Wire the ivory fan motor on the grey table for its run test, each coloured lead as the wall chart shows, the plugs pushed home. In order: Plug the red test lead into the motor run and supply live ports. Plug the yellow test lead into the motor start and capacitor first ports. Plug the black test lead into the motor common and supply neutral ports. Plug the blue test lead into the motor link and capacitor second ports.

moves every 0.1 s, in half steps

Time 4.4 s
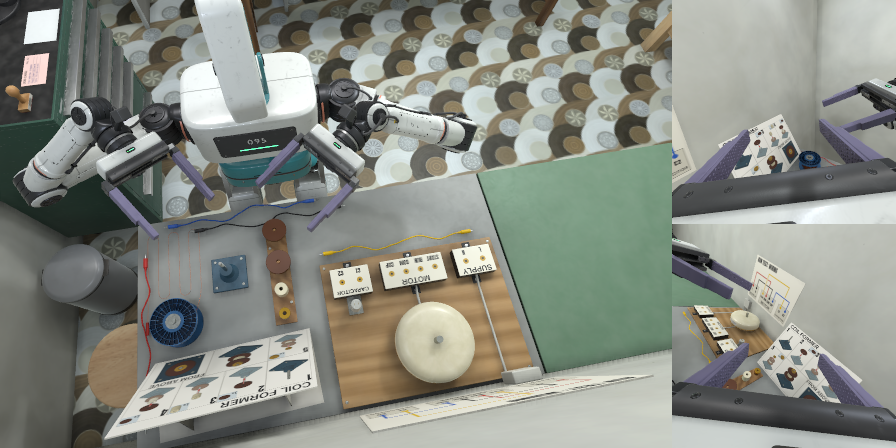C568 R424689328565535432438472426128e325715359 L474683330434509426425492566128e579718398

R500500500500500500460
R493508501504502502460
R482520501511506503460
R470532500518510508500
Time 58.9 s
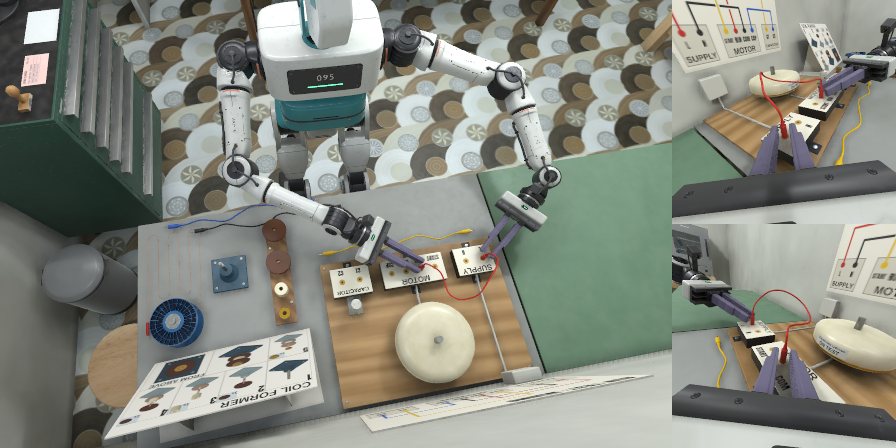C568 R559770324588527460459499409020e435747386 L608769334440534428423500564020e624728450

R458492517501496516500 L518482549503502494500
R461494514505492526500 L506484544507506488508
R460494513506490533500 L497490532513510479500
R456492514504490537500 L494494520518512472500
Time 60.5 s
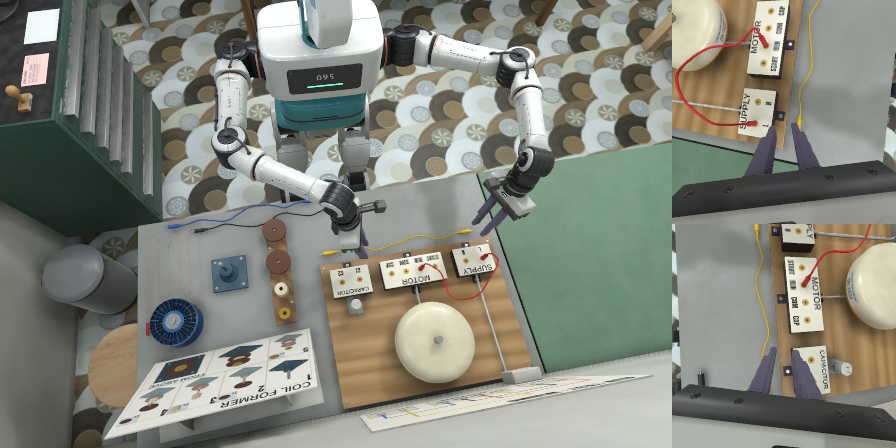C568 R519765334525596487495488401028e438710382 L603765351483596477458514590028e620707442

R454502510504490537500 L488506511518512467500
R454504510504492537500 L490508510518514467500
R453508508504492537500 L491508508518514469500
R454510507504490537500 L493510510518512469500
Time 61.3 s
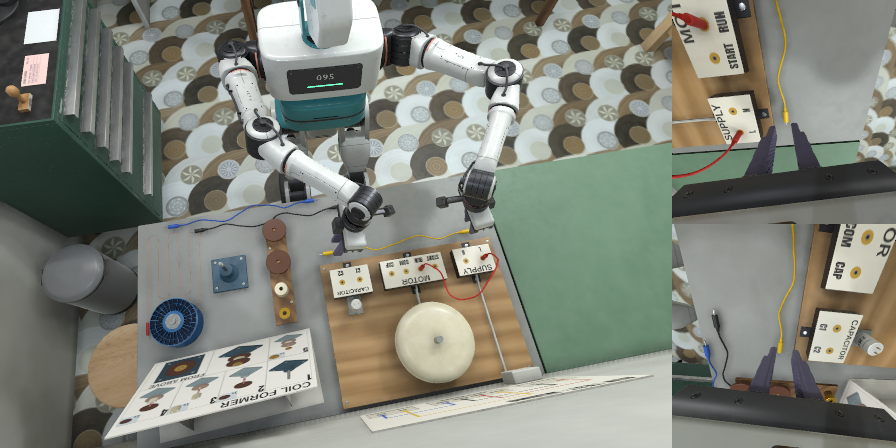C568 R500769338474596494514497401028e457707387 L599769355527596502480503598028e607700425

R473514506502496520500 L497508506512508481500
R479512504501498513500 L497506503509506486500
R487508501501498507500 L499502501504502493500
hold
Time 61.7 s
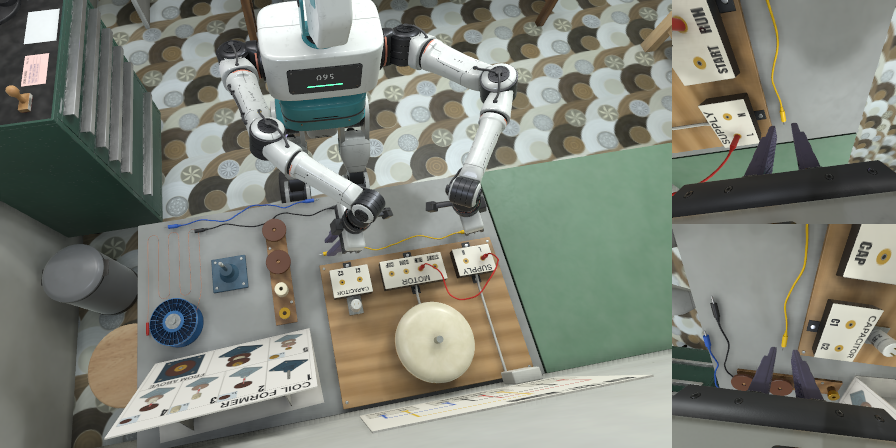C568 R496771338466594494516500401028e459708387 L599770355536593507483500599028e602699421

hold
hold
R499516501 L500518500e500500500
R499534501 L500536500
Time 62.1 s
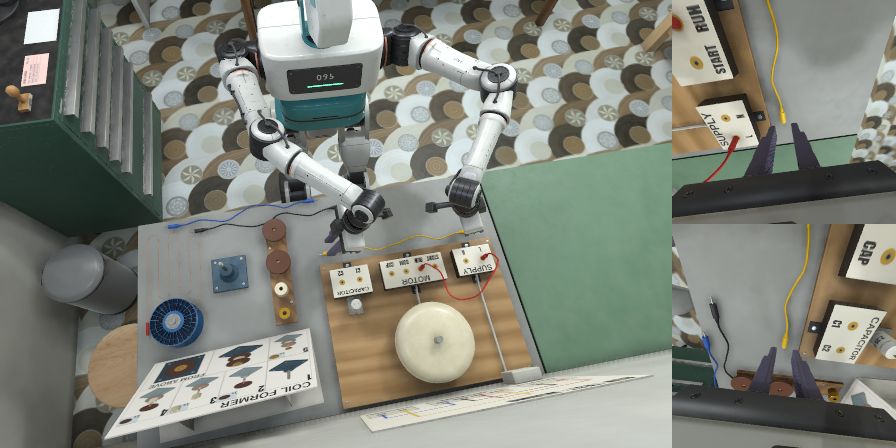C568 R496773339466594494516500401028e459709387 L599773355535593506483500599028e602699421

R497542500 L499544499500502500500
R497542500 L501544499
R497536500 L501538499
R500530500 L500530500
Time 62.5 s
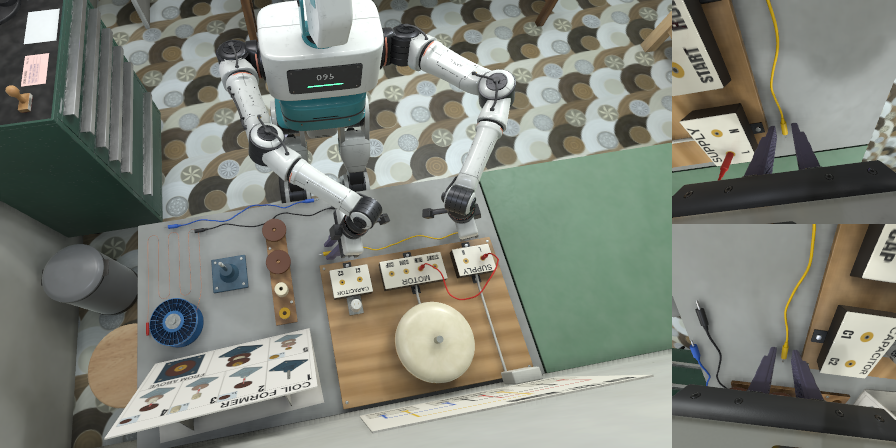C568 R496782338466594494516500401028e458713386 L599782355536593506484499599028e602703419

R500522500 L500522500
R500516500 L500516500499500501500
R500508500 L500508500
hold
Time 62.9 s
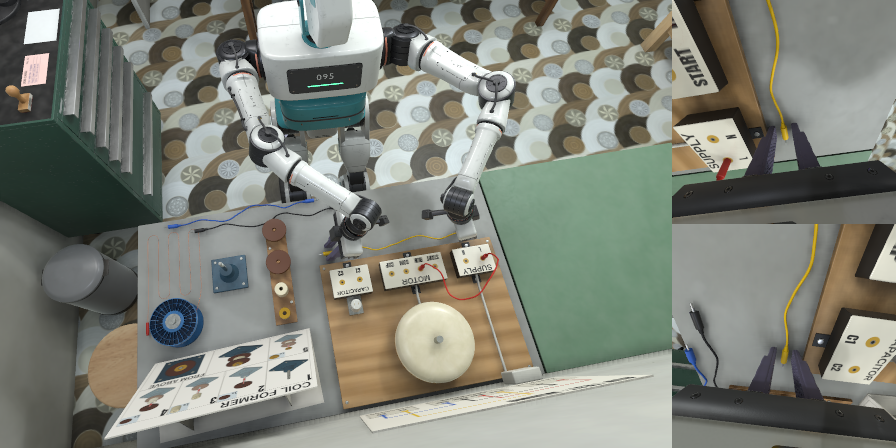C568 R496784339466594494516500401028e458715386 L599784355535593506484500599028e603705419

hold
R501504499501498499472 L500504500500500500472
hold
R500504500500500500500
hold
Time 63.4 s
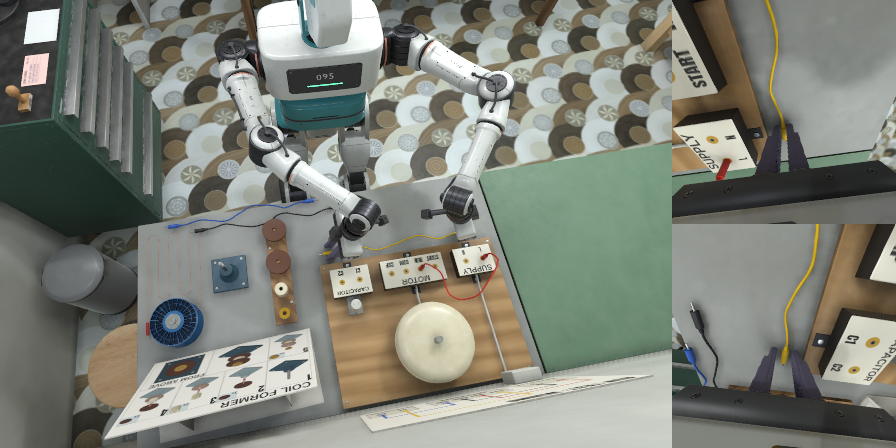C568 R496784339467594494516500401018e458715386 L599784356535593506484500599011e603705419

hold
hold
hold
hold
R500488497499502496500 L501488499497498503500
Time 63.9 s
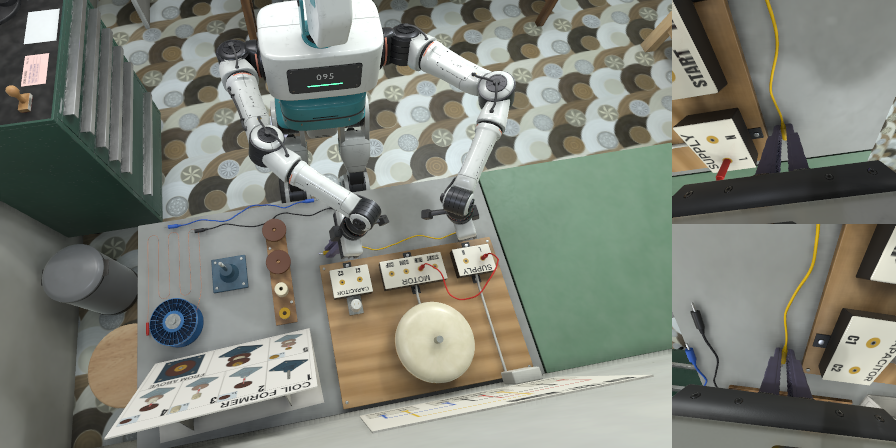C568 R496784339467594494516500401010e458715386 L599784355535594506484500599010e603705419

R500472497499504490500 L500474497494496508500
R500462500498504483500 L499462499490492515500
R503462500497506476500 L497462500485488519500
R503462497497508470500 L497460497482486525500
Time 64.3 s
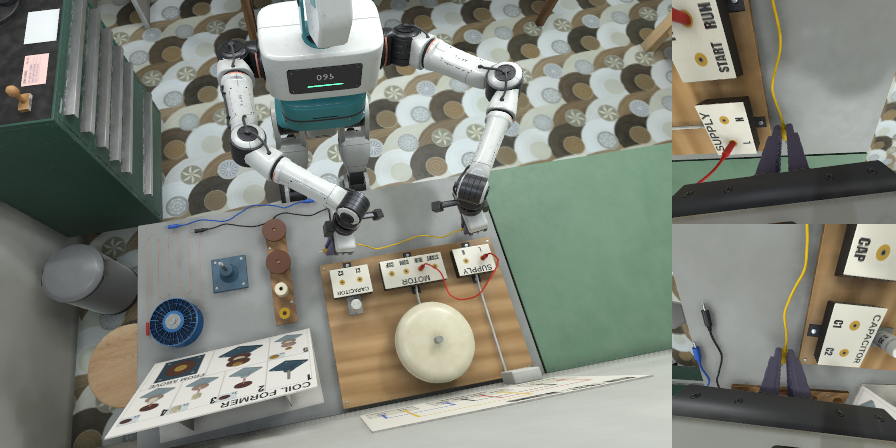C568 R496776338481598493512495401010e448710384 L599777355523597499476507597010e608703425

R503460494498510469500 L497460494482486528500
R503460492498510466500 L496460490479484528500
R503464492497510465500 L496464490479484528500
R505468490495510466500 L495468489479484528500
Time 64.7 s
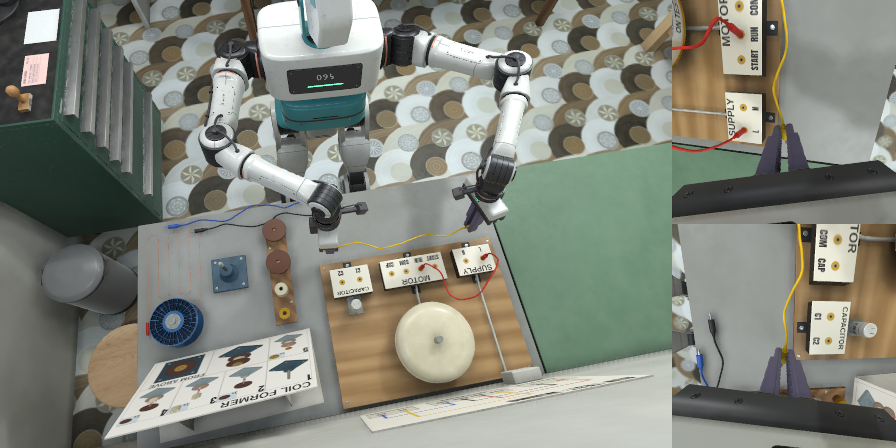C568 R497768336506599491502490400010e431707382 L598768353503599485462515591010e615703435

R507472488495510466500 L493474487481484529500
R509480486495510466500 L492480486481486529500
R508486485495510466500e442514505 L491484484479484528500
R508488485497510467500e443516509 L489486483479484528500
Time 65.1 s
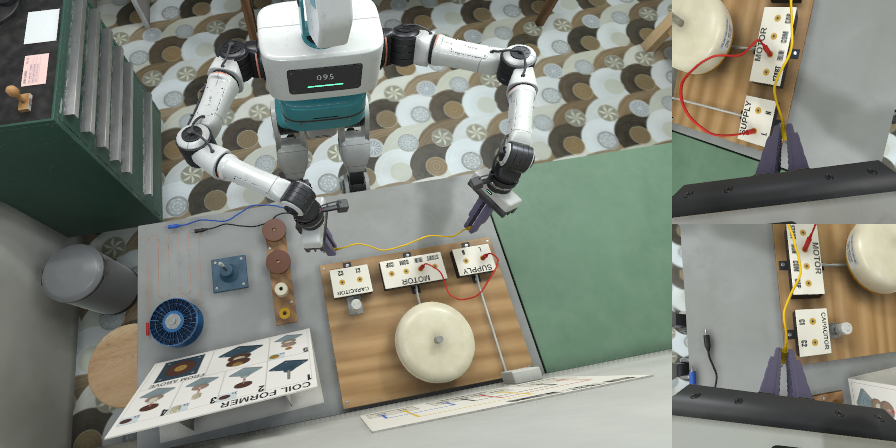C568 R499764333530594486492488401010e417709383 L596763350485594469448519583010e620706443

R508486485497510465500 L489488483478486529500e519514537
R509488483497508465500 L491490484478484529500
R509488483495508466500 L489488483479484528500
R510490485495510466500 L484490482479486528500
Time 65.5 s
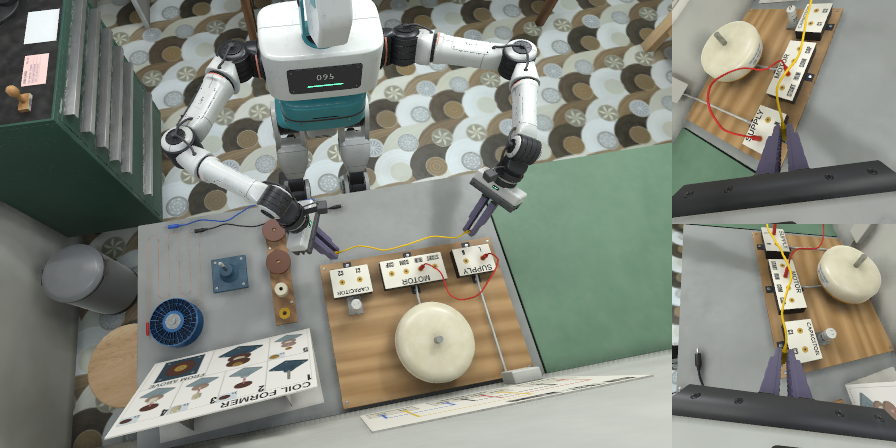C568 R501761330553583480481488402010e406715385 L593761346471583452434519573010e624710451

R512492486495510466500 L478492482479486528500
R517496489495510466500 L469496482479484530500
R520498489495510466500 L462498483479484530500
R522500491495510466500 L460500483479484528500
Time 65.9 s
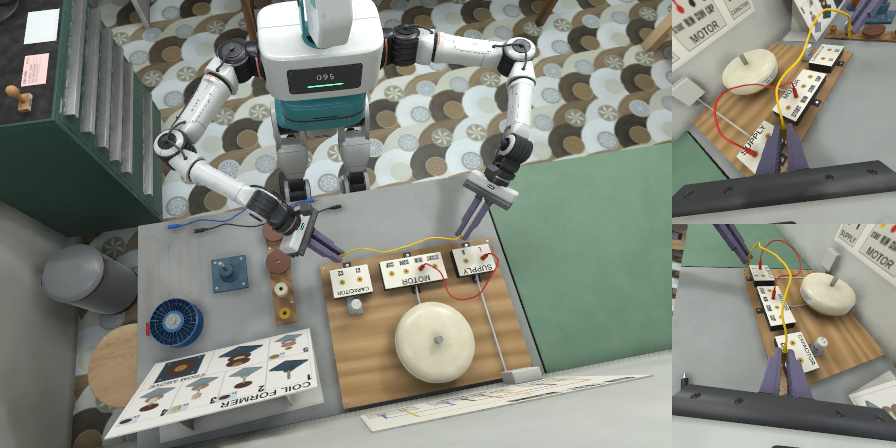C568 R505760327570566473471491405010e397723389 L586760342461566436422514561010e626715458

R522500491495510466500 L460498483479484528500
R520500492495510466500 L460500483479486528500
R522500491494510464500 L461502482478486529500
R522502488495510466500 L461502479479484528500
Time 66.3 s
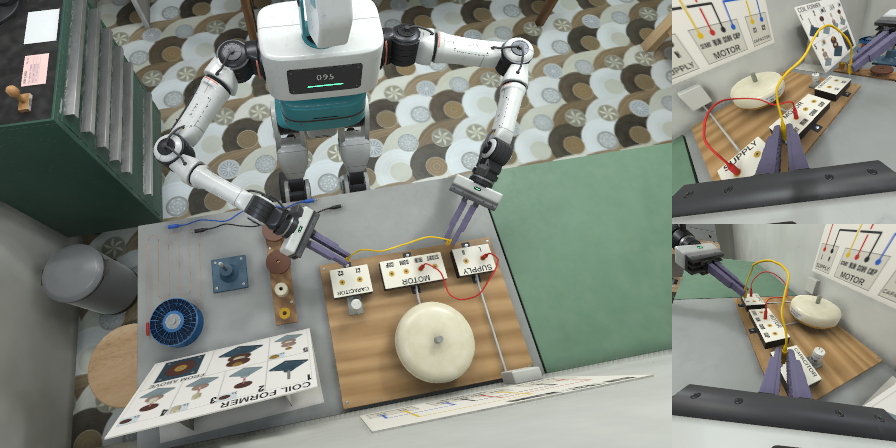C568 R509760325582545465462497407010e393733392 L578760338458546422414505550010e627718462

R523502484497508470500 L467502473482486525500
R529506470496506481500 L473506459488492517500
R535512459499502493500 L481510447
R532514461 L487512451
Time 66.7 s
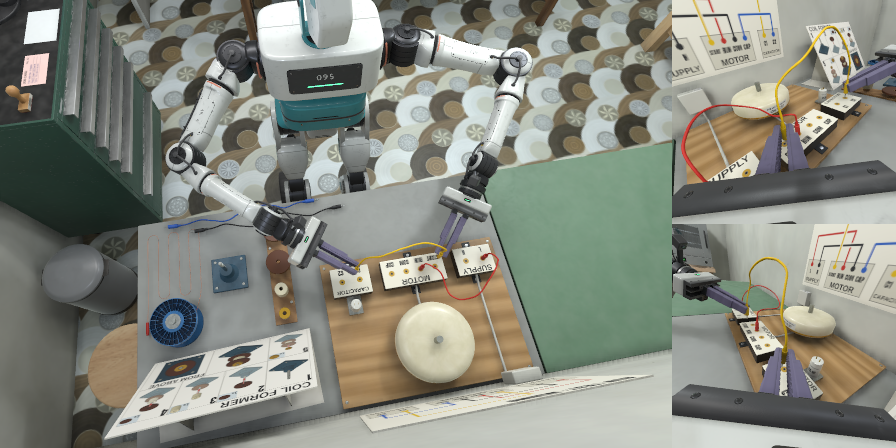C568 R516762318586534462460500409010e398741391 L572762328457536417411500546010e625720455

R521514472 L495512466
R509510486 L499510482
R502506496 L500508494
R500506500 L500504500
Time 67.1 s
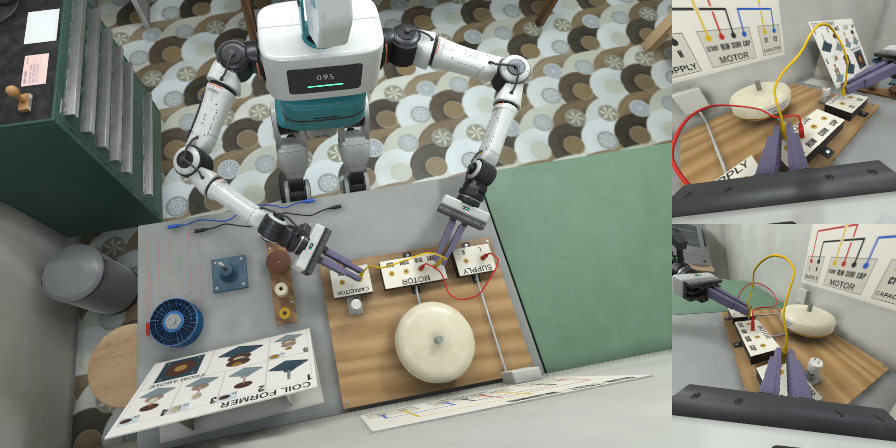C568 R518764316586534462459500409010e403743390 L572764325458536417411500545010e624722450

R500504500 L501504501
hold
hold
R500500500
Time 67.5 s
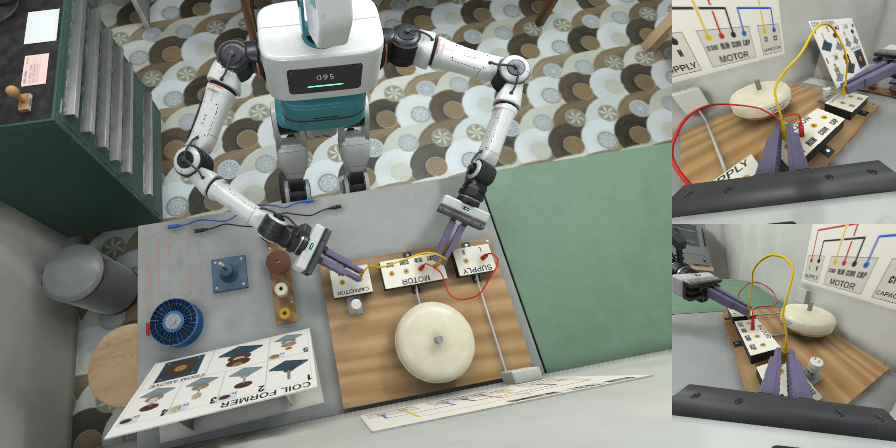C568 R518764316586535462459500409010e403743390 L572765325458536417411500545010e624722450

hold
hold
R499504501499500499500 L499502501499500501500
R500510503499500496500 L499506501496500501500
R500512503499500496500 L499510501496500501500
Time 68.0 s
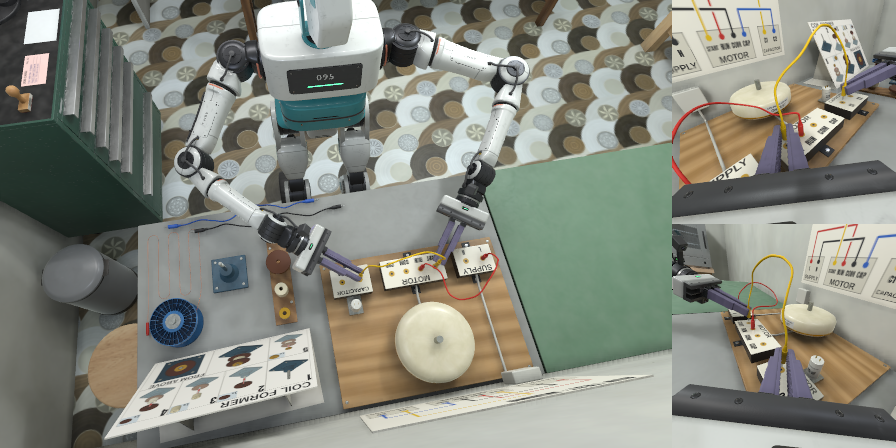C568 R518766316586533462459500409010e403744390 L572765325458534416411500545010e624724450

R501512501 L499508501
R500510500 L500508500
R500510500 L500510500
R500510500 L500512500
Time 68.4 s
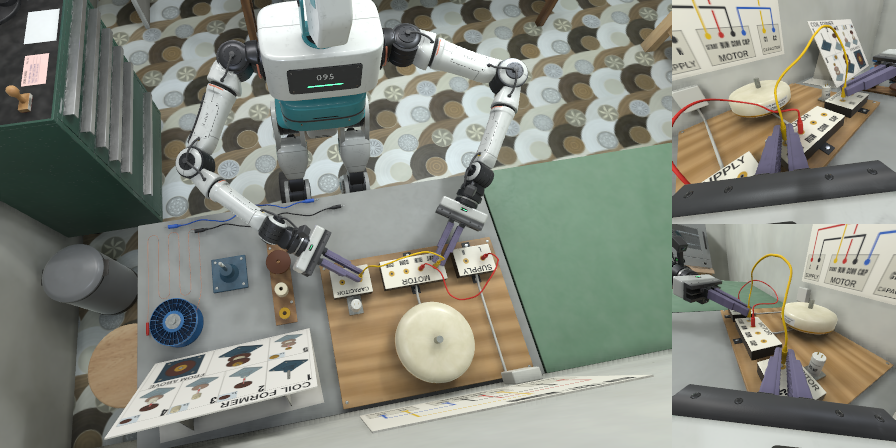C568 R518768316587532462459500409010e403746391 L571767325457534416411500545010e624726451

R500512500 L500512500
R500520500 L500518500
R500528500 L500526500
R500534500 L500534500
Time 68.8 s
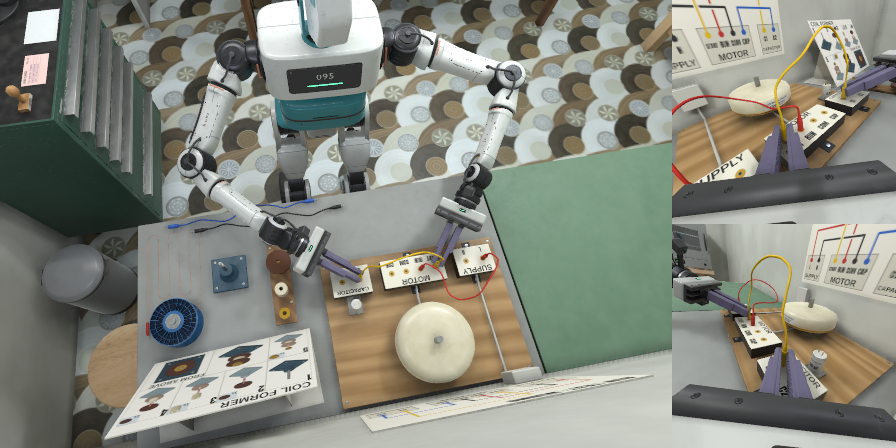C568 R518769316587530461459500409010e403748392 L571769325458532415411501545010e624728451

R500538500 L500536500503500500500
R501544499 L500542500
R501548499 L500546500
R500542500 L500540500
